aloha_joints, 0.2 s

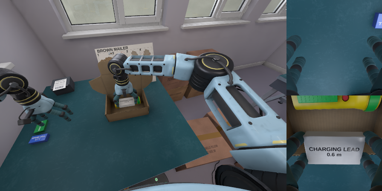R joints 100 8 -100 78 -78 85 -25, 480 28 121, -1 -1 -100, 6 -100 1, 78, tips 19 -47 131, 19 48 131, -19 47 131, -19 -48 131. L joints 82 79 -76 113 -89 96 128, 418 357 131, 0 0 -100, -6 100 0, 93, tips 19 55 131, 19 -55 132, -19 -55 132, -19 55 131. Torso joints 574. Base. Head -9 47. Camera 132 -9 534, 67 -11 -74, -16 -99 0
[1.435, 1.381, -1.324, 1.979, -1.554, 1.683, 2.230, 0.83, 0.019, 0.055, 0.131, 0.019, -0.055, 0.132, -0.019, -0.055, 0.132, -0.019, 0.055, 0.131, 1.752, 0.133, -1.739, 1.353, -1.360, 1.476, -0.439, 0.70, 0.019, -0.047, 0.131, 0.019, 0.048, 0.131, -0.019, 0.047, 0.131, -0.019, -0.048, 0.131, 0.574, 0.000, 0.000, 0.000, -0.157, 0.825]

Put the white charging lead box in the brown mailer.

[1.434, 1.382, -1.324, 1.978, -1.554, 1.682, 2.227, 0.84, 0.019, 0.055, 0.131, 0.019, -0.055, 0.131, -0.019, -0.055, 0.131, -0.019, 0.055, 0.131, 1.751, 0.132, -1.739, 1.352, -1.363, 1.471, -0.440, 0.57, 0.019, -0.033, 0.131, 0.019, 0.026, 0.131, -0.019, 0.027, 0.131, -0.019, -0.027, 0.131, 0.574, 0.000, 0.000, 0.000, -0.158, 0.825]
